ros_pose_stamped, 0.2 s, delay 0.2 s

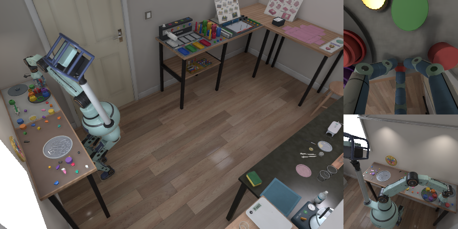R 177 -576 24, 0 0 -100, -69 -72 0, 14, tips 0 -15 147, 13 7 147, -13 7 147. Base. Camera 248 1534 1411, -42 -56 -71, -80 60 1
pose: {position: {x: 0.1773, y: -0.5759, z: 0.0244}, orientation: {x: -0.928, y: 0.374, z: 0.002, w: 0.001}}
gripper: {position: 0.0140}
thumb: {thumb_x: 0.0000, thumb_y: -0.0153, thumb_z: 0.1466}
index: {index_x: 0.0129, index_y: 0.0072, index_z: 0.1470}
middle: {middle_x: -0.0132, middle_y: 0.0072, middle_z: 0.1470}
base: {forward: 0.0000, left: 0.0000, turn_left: 0.000}

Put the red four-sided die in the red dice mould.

pose: {position: {x: 0.2035, y: -0.5435, z: 0.0695}, orientation: {x: -0.946, y: 0.324, z: 0.001, w: 0.000}}
gripper: {position: 0.0002}
thumb: {thumb_x: 0.0000, thumb_y: -0.0121, thumb_z: 0.1452}
index: {index_x: 0.0083, index_y: 0.0048, index_z: 0.1448}
middle: {middle_x: -0.0085, middle_y: 0.0048, middle_z: 0.1448}
base: {forward: -0.0001, left: -0.0001, turn_left: 0.000}
